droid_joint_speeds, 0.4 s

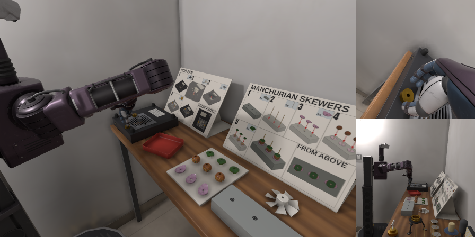R joints 108 37 -121 121 78 -30 22, 418 -5 82, 0 0 -100, 37 93 0, 36, tips 12 15 104, 20 63 106, 5 64 105, -8 34 55, -18 33 50. Torso joints 641. Base. Camera -71 -706 491, 71 55 -44, 59 -81 -5

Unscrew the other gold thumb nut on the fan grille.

[-0.09, -0.10, 0.22, 0.01, -0.57, -0.42, 1.11, 0.55, 0.000, 0.000, 0.000, 0.000, 0.000, 0.000, 0.000, 0.000, 0.000, 0.000, 0.000, 0.000, 0.000, 0.000, 0.000, 0.000, 0.000, 0.000, 0.000]
